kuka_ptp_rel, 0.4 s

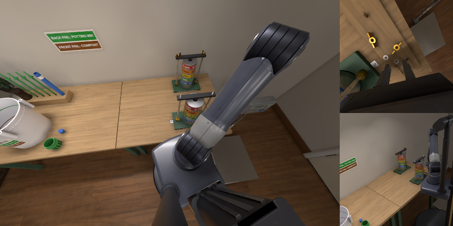R joints 66 44 109 0 28 -34, 209 -327 853, 0 1 -100, -53 -85 -1, 34. Torso joints 547. Base. Head -23 61. Camera 1 127 1555, 45 -19 -87, -38 -92 0

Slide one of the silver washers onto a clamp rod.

PTP_REL {A1 0.08, A2 0.23, A3 -0.05, A4 0.01, A5 -0.17, A6 -0.09}
